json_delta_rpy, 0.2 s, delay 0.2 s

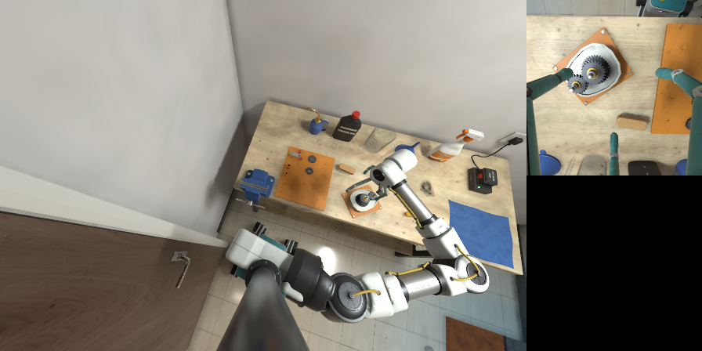R 521 -272 147, 0 0 -100, 33 94 0, 146, tips 0 -79 200, 69 40 199, -69 40 200. Base. Camera 25 14 1096, 32 17 -93, 46 -89 -1

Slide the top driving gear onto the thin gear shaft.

{"arm": {"position": {"x": 14.9, "y": 43.2, "z": -0.2}, "rotation": {"roll": 0.0, "pitch": 0.1, "yaw": -5.0}, "grip": 0.62, "thumb": {"thumb_x": 0.0, "thumb_y": 8.0, "thumb_z": -0.1}, "index": {"index_x": -7.1, "index_y": -4.1, "index_z": 0.0}, "middle": {"middle_x": 7.8, "middle_y": -3.9, "middle_z": -0.1}}}
